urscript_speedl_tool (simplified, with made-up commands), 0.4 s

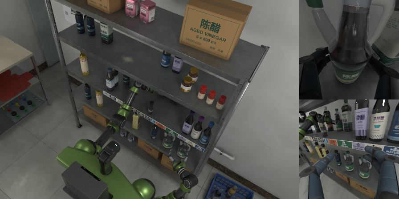R 317 1465 840, 5 9 100, 100 0 -5, 75, tips 0 -47 146, 12 45 147, -12 45 146. L 227 1403 1413, 78 35 51, 55 0 -84, 78, tips 0 48 145, 12 -47 147, -12 -47 146. Base. Camera 2442, 6 74 67, 100 -8 0

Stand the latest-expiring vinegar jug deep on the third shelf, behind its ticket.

right: speedl(in_tool([0.000, 0.000, 0.000, 0.00, 0.00, 0.00]), a=5)
right: rq_move(103)
right: set_thumb([0.000, 0.000, 0.000])
right: set_index([0.000, 0.000, 0.000])
right: set_middle([0.000, 0.000, 0.000])
left: speedl(in_tool([0.018, 0.000, -0.005, 0.00, 0.00, 0.00]), a=5)
left: rq_move(134)
left: set_thumb([0.000, -0.018, -0.011])
left: set_index([0.000, 0.018, -0.008])
left: set_middle([0.000, 0.020, -0.007])
set_base([0.000, 0.000, 0.000])
